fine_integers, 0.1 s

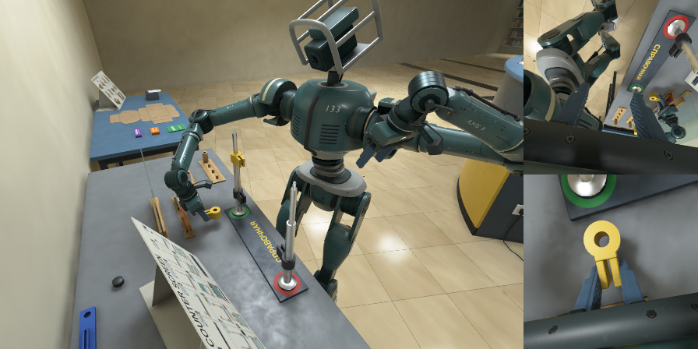R 422 -261 49, -36 14 -92, 40 92 -1, 23. L 237 243 404, -16 -40 -90, 94 -35 -1, 56. Base. Camera 862 435 721, -63 -57 -52, -67 74 0
42187,-26055,4907,-5603,-26944,-918,2318,23676,24293,40354,23380,16289,-5334,5618,0,0,0

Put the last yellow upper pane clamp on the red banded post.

42036,-24959,8704,-6073,-26776,-951,0,23718,24277,40365,23380,16289,-5330,5618,-13,-20,0
